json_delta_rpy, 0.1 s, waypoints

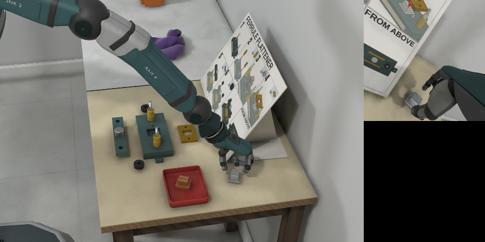R 753 -142 47, 1 2 -100, 97 -25 0, 27, tips 15 18 125, 15 76 126, 6 44 74. Base. Camera 470 -1228 1129, 9 77 -64, 99 -10 2

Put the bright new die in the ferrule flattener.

{"arm": {"position": {"x": 0.2, "y": -0.4, "z": -20.4}, "rotation": {"roll": -1.4, "pitch": 0.2, "yaw": 2.0}, "grip": 0.29, "thumb": {"thumb_x": 0.8, "thumb_y": -0.8, "thumb_z": 0.0}, "index": {"index_x": 0.0, "index_y": 0.7, "index_z": 0.3}, "middle": {"middle_x": 0.4, "middle_y": 0.1, "middle_z": 0.3}}, "base": {"forward": 0.1, "left": 0.0, "turn_left": 0.1}}
